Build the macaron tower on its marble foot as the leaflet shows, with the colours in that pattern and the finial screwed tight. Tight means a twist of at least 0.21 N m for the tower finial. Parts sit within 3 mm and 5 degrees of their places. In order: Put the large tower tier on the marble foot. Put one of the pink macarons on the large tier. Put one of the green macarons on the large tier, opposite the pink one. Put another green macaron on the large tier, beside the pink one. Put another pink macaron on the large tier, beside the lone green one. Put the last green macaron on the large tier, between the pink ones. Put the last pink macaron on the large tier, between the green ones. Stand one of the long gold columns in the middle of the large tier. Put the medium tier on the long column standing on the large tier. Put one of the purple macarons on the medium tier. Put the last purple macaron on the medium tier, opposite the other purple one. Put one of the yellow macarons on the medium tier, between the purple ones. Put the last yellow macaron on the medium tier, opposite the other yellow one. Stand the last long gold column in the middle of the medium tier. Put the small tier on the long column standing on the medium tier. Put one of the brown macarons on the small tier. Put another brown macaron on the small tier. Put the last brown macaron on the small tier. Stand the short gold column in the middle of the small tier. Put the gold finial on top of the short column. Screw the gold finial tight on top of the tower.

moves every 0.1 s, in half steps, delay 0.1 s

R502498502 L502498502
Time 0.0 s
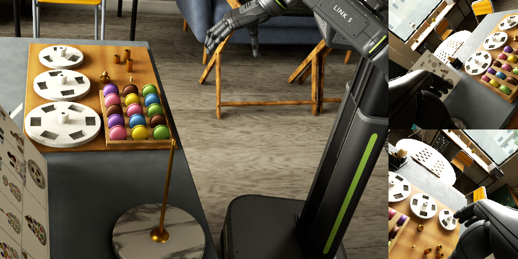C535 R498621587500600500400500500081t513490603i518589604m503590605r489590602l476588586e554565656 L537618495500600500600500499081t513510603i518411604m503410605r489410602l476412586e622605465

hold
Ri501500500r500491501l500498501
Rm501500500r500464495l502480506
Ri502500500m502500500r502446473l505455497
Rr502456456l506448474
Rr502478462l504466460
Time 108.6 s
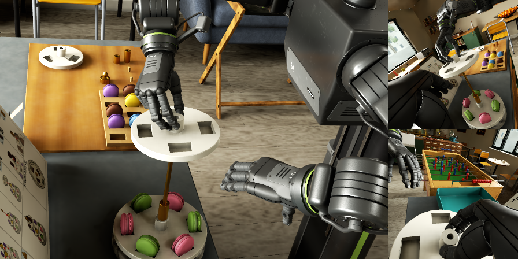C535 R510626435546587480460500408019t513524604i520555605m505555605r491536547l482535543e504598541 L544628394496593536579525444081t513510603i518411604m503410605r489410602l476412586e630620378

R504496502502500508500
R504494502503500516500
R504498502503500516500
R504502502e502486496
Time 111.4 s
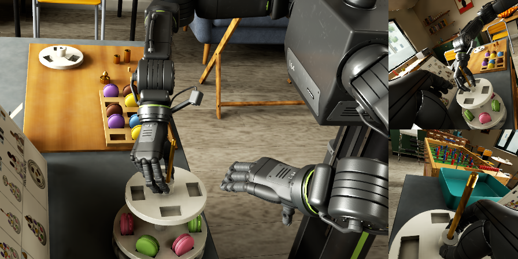C535 R510664436539590483463499407019t513524604i519555606m506555606r491536547l482535543e505614540 L544628394496593536579525444081t513510603i518411604m503410605r489410602l476412586e629621378

R502514504500500500500
hold
hold
hold
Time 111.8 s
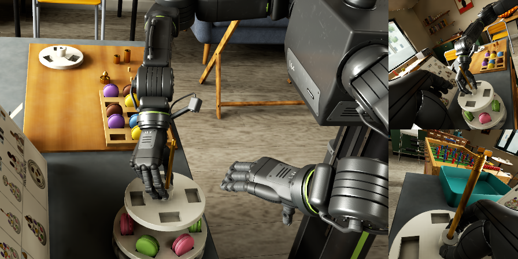C535 R510666436539590483463498407019t513524604i519555606m506555606r491536547l482535543e505616540 L544628394496593536579525444081t513510603i518411604m503410605r489410602l476412586e629621378

Rt500510497i500494498m500496498
Rt500503499i500498499m500499499
Rt500499500i500501500m500501500
Rt500499500i499501500m500501500
R500496504t500498500i499502500m500502500
R494492506t500498500i500502500m500503500
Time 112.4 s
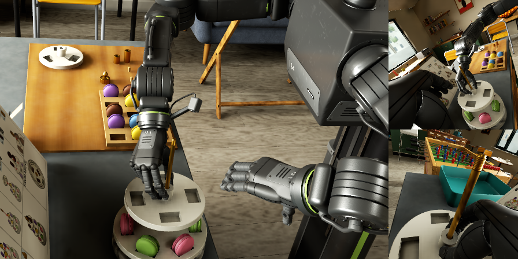C535 R510666436539590483463498407022t513522604i520556606m506556606r491536547l482535543e505616540 L544628394496593536579525444081t513510603i518411604m503410605r489410602l476412586e629621378

R483478511t500495500i500506500m500506500r500499501l500500501
R471464516t500492500i500509500m500509500r500498503l500499503
R459448524i500507500r500499505
R450440525l501499504
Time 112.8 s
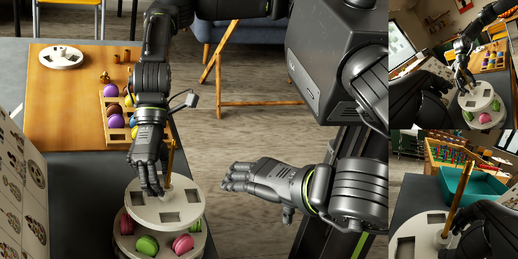C535 R507664437539590483463498407032t513518604i519562606m506562606r491535548l481535544e505615541 L544628394496593536579525444081t513510603i518411604m503410605r489410602l476412586e629621378

R455446523m500501500r500500502l500500503
R465458520r500500502
R479474513
Rr500500502l501500501
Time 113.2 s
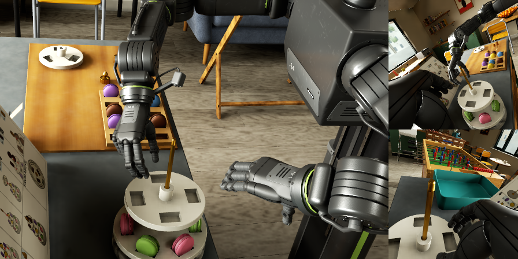C535 R500656440539590483463498407040t513513604i519566606m506566606r491534552l481534548e504613544 L544628394496593536579525444081t513510603i518411604m503410605r489410602l476412586e629621378

hold
Rr500500502
hold
Rl500499501
Rt500499500i500501500m499499499
Rt500494501i499507501m499490495
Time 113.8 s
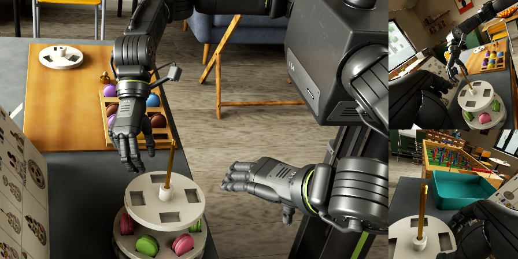C535 R499654441539590483463498407040t513513604i519566606m506566606r491534555l482533549e504612544 L544628394496593536579525444081t513510603i518411604m503410605r489410602l476412586e629621378

Rt500486501i497515501m498478483
Rt500480499i495520498m500473467
Rt500482498i495516497m501482467
Ri496509497m501492477
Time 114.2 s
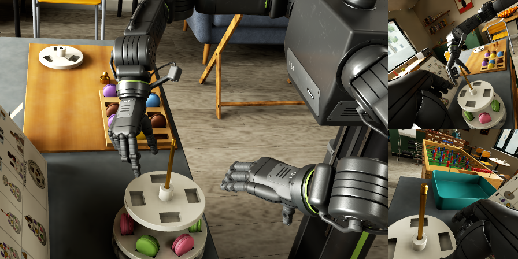C535 R499654441539590483463498407052t513497605i516583606m504540581r491534555l482533550e504612544 L544628394496593536579525444081t513510603i518411604m503410605r489410602l476412586e629621378

Rm500498488
Rm500499494
hold
R499492510500496502500t500505501i500489501
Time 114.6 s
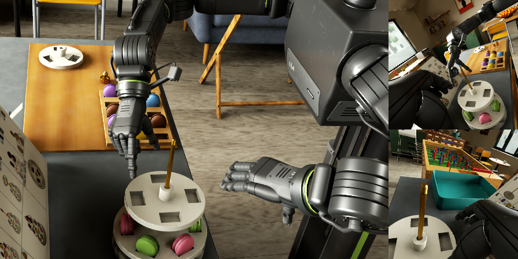C535 R499654441539590483463498407061t513489603i513589604m505536563r491534555l482533550e504612544 L544628394496593536579525444081t513510603i518411604m503410605r489410602l476412586e629621378

R496482526502490508500t500511501i500484502
R489484555503480512500t500513501i500484501e498490538
R481502591503474516500t500513500i500488500e498500564
R473524623503470518500t500512500i500495500e503512590
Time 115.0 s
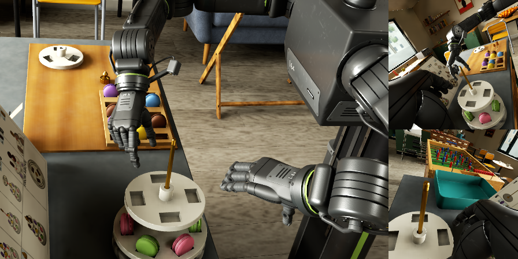C535 R497653446536592486469498405041t513501605i513573605m505536563r491534555l482533550e504611546 L544628394496593536579525444081t513510603i518411604m503410605r489410602l476412586e629621378

R468542642503468518500t500503500i500498500e510526605
R467550652503468520500t500507500i500492500m500500499r500500499l501500499e518530611
R467554654503470520500t500503500i500498500m500500499r501500500l501500500e524528610
R467556656503472520500t500505500i500495500
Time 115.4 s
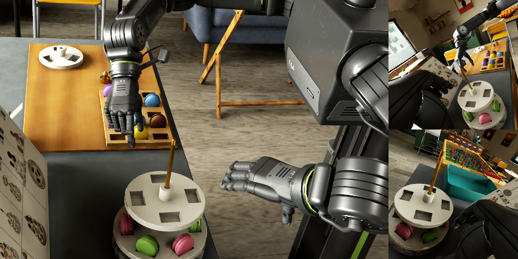C535 R492659467528596492485496401029t513509605i513566605m505536562r491534555l482533550e505614562 L544628394496593536579525444081t513510603i518411604m503410605r489410602l476412586e630620378

R467554656503474520500t500501500i500503500m500500501r500500501l500500501
R465554658503476522500m500500501
R467552658503476524500t500499500e548516599
R467552658502476528500e553510595
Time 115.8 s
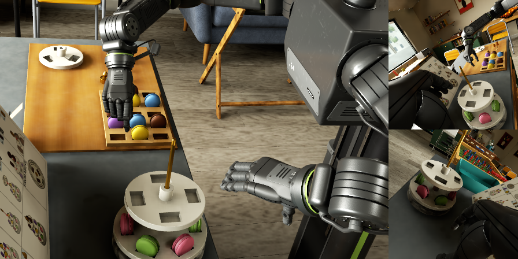C535 R486668492517599496500496400027t513512605i513567605m505536563r492534556l482533550e510618580 L544628394496593536579525444081t513510603i518411604m503410605r489410602l476412586e630621378

R469552656502476530500e555506589
R471552647502478532500
R476554631502478534500
R482552601500480530500
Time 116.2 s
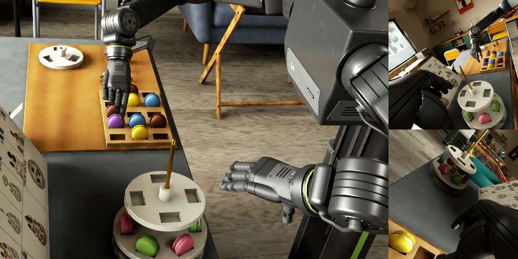C535 R480676516500600498513498401028t513511605i513568605m505536563r492534556l482533550e519620595 L544628394496593536579525444081t513510603i518411604m503410605r489410602l476412586e629621378

R488550567501484524500
R494540538499488516500
hold
hold
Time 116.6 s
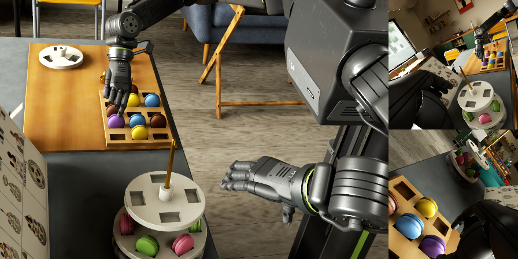C535 R477684527488599497522499402028t513511605i513568605m505536563r492534556l482533550e525622601 L544628394496593536579525444081t513510603i518411604m503410605r489410602l476412586e629621378

R502502502
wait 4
R502500500
R502500498
hold
hold
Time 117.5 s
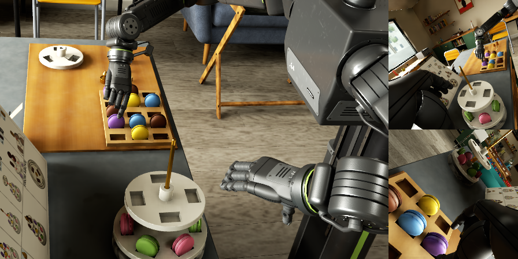C535 R477685527487599496522500403028t513511605i513568605m505536563r492534556l482533550e525623602 L544628394496593536579525444081t513510603i518411604m503410605r489410602l476412586e629621378

hold
R502518500t500503500i500497500
R502536498502502502500t500505500i500495500
R502542498t500505500
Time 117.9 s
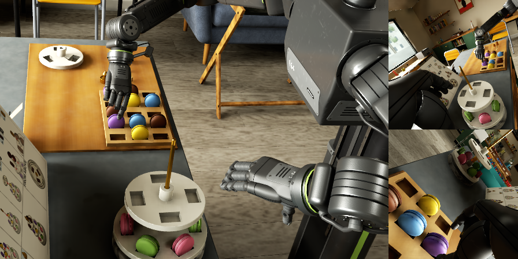C535 R477686527487599496522500403027t513512605i513566605m505536563r492534556l482533550e525623601 L544628394496593536579525444081t513510603i518411604m503410605r489410602l476412586e629621378

R502534498t500505500i500495500
R504522498t500504500i500495500
Rt500504500i500495500
Rt500504500i500495500
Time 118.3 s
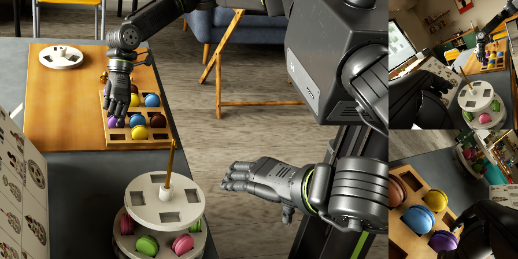C535 R477691526486599498522501402018t513518605i513560605m505536563r492534556l482533550e525626600 L544628394496593536579525444081t513510603i518411604m503410605r489410602l476412586e629621378

Rt500504500i500495500
Rt500505500i500495500
R500496500t500505500i500495500
R502478500t500501500i500498500
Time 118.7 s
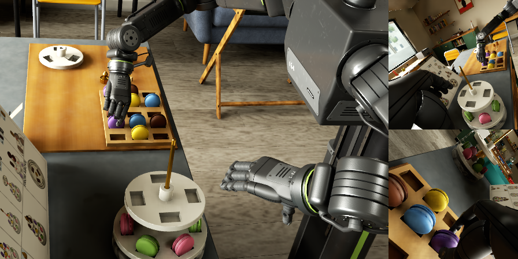C535 R477692526486599498522501402012t513521605i513555606m505536563r492534556l482533550e525626600 L544628394496593536579525444081t513510603i518411604m503410605r489410602l476412586e629621378

R504458496t500505498i500495498m500500499r500500499l500500499e498478506
R523436481500498504500t501508498i501492498m500500497r500500497l500500498e501470512
R546426461500498506500l501500498e499462512
R572426434502496506500t500509498i501492498m500500497l501500498e494468504
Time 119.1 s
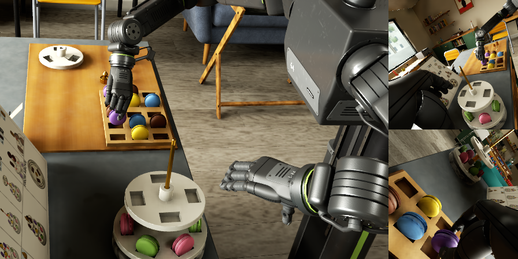C535 R479685524485599498522501402011t513522604i513554605m505537561r492534554l482533549e525624601 L544628394496593536579525444081t513510603i518411604m503410605r489410602l476412586e629621378

R591434409502496504500m500500497r500500498l501500498
R603444390504494502500r500500498l500500498
R605452380504494500500m500500497r500500498l500500498
R603458376
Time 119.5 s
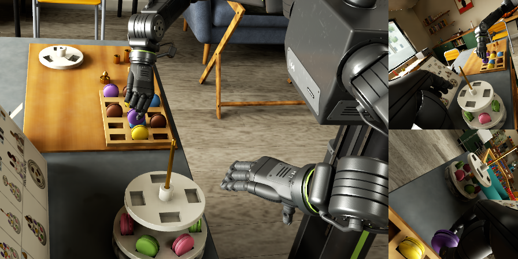C535 R492675510482598499524503403011t512522604i513554605m505537558r492534552l482533547e523619600 L544628394496593536579525444081t513510603i518411604m503410605r489410602l476412586e629620378

R600460372502496500500t501508498m500500497r500500498l500501498
R596462367502496502500e438502392
R590460363500498504500e439500374
R582460359498498506500e444496360
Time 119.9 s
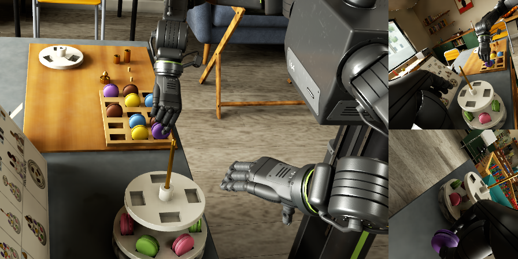C535 R508669489482598501527506404011t513522604i513554605m505537555r492534550l482534545e514620587 L544628394496593536579525444081t513510603i518411604m503410605r489410602l476412586e629620378

R575460356496500508500m500501499r500501499l500501499
R565460352495500512500
R555458349493500514500
R541456346491502518500
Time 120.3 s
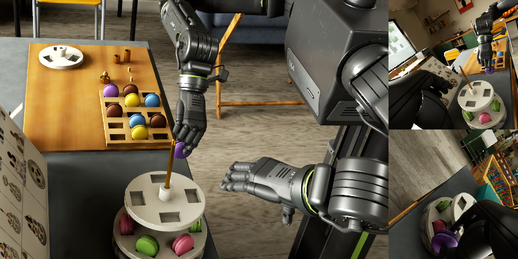C535 R519663465477597500527506404011t513522604i513554605m505538554r492535549l482535544e506619563 L544628394496593536579525444081t513510603i518411604m503410605r489410602l476412586e629621378

R527458343487502521500
R507462344484504527500
R487466349482504531500e526482363
R468482368482506533500e529490389
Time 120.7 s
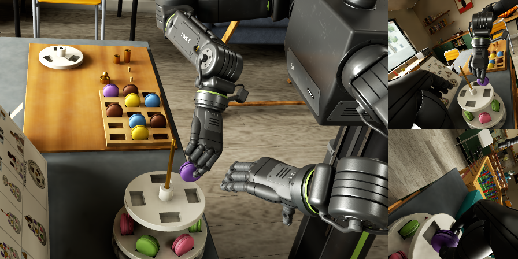C535 R522656440466594495525504403011t513522604i513554605m505538554r492535549l482535544e505617538 L544628394496593536579525444081t513510603i518411604m503410605r489410602l476412586e629621378

R458502391482506531500e527500419
R464522430487504523500
R474534462
R487530487496500508500
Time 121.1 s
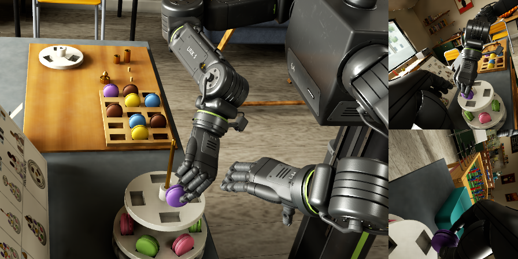C535 R517657423452587489522500402011t513522604i513554605m505538554r492535549l482535544e510616522 L544628394496593536579525444081t513510603i518411604m503410605r489410602l476412586e629620378

hold
hold
hold
hold
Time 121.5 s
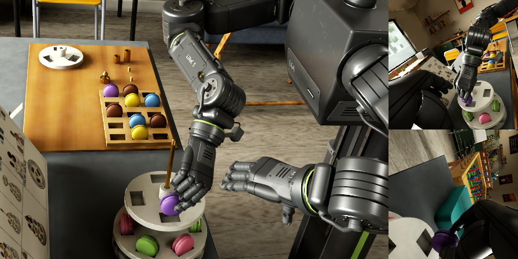C535 R515660421451586488522499402011t513522604i513554605m505538554r492535549l482535544e511618521 L544628394496593536579525444081t513510603i518411604m503410605r489410602l476412586e629620378

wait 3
R500498504
R500498506
hold
R502498504
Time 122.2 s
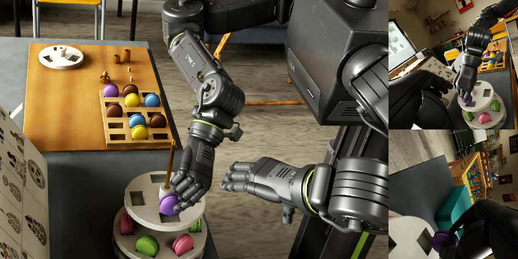C535 R515660422450586488522499402011t513522604i513554605m505538554r492535549l482535544e510618521 L544628394496593536579525444081t513510603i518411604m503410605r489410602l476412586e629620378

hold
hold
R504512504500498500500t500507499i501493498m500500501r500501500
R504524506t500506499i501494498l500500501
R504530506t500505499i501495499m500499502r500500501l500499501
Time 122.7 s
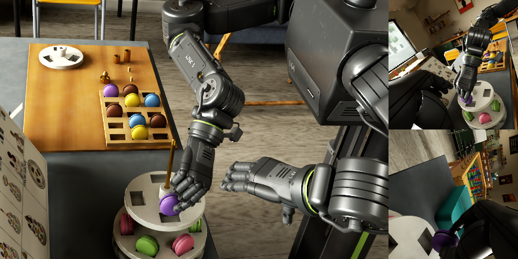C535 R515661422450586488522499403012t513522604i513554605m505538554r492535549l482535544e510619522 L544628394496593536579525444081t513510603i518411604m503410605r489410602l476412586e629620378

R504528506498498500500m500499502l500499502e506532504
R502520504t500505499m500500502r500499502e508534502
R502514504t500504499m500500502e508534502
Ri500495499l501500501
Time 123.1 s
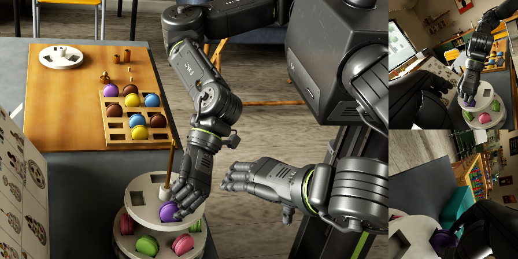C535 R515665422451586487523498403011t513522604i513555606m505537556r492535550l482534546e511623523 L544628394496593536579525444081t513510603i518411604m503410605r489410602l476412586e629620378

Rm500500502r500500501
R502500502i500496499
Rl500500501
hold
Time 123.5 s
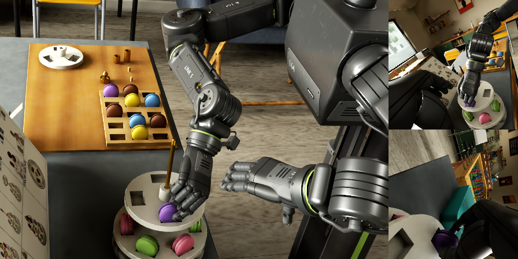C535 R515666422451586487523498403012t512521604i513555606m505537558r492534551l482534546e511625523 L544628394496593536579525444081t513510603i518411604m503410605r489410602l476412586e629620378

hold
Rt500502500i500498500
R502498502500500502500t500499500i500499500
Ri500501500
R502498502500500500500t500498500i500502500l500500499
